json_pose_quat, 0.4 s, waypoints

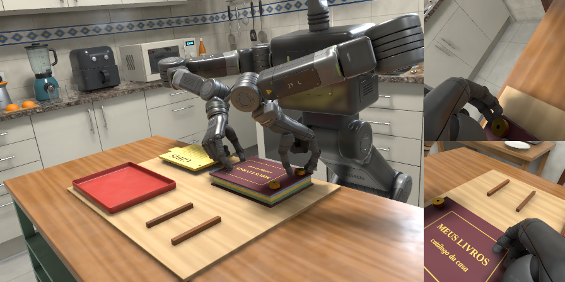R 430 -4 56, -13 45 -88, 96 27 0, 34, tips 16 13 124, 15 80 125, 6 44 74, -10 40 67, -22 39 60. L 388 171 61, 0 0 -100, 84 -54 0, 31, tips 15 -23 124, 24 -70 125, 6 -70 125, -10 -40 66, -21 -39 60. Base. Camera 1057 673 395, -61 -74 -29, -75 66 -12
{"right": {"position": [0.430, -0.004, 0.056], "rotation": [0.195, -0.584, -0.774, -0.147], "gripper": 0.034, "thumb": [0.016, 0.013, 0.124], "index": [0.015, 0.080, 0.125], "middle": [0.006, 0.044, 0.074], "ring": [-0.010, 0.040, 0.067], "little": [-0.022, 0.039, 0.060]}, "left": {"position": [0.388, 0.171, 0.061], "rotation": [0.001, 0.876, 0.482, -0.002], "gripper": 0.031, "thumb": [0.015, -0.023, 0.124], "index": [0.024, -0.070, 0.125], "middle": [0.006, -0.070, 0.125], "ring": [-0.010, -0.040, 0.066], "little": [-0.021, -0.039, 0.060]}, "base": [0.000, 0.000, 0.000]}

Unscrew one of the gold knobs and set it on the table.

{"right": {"position": [0.429, -0.004, 0.052], "rotation": [0.193, -0.584, -0.774, -0.147], "gripper": 0.032, "thumb": [0.011, 0.014, 0.124], "little": [-0.021, 0.039, 0.060]}, "left": {"position": [0.388, 0.171, 0.059], "rotation": [0.000, 0.929, 0.369, -0.002], "gripper": 0.032, "middle": [0.006, -0.069, 0.125], "little": [-0.021, -0.039, 0.059]}}
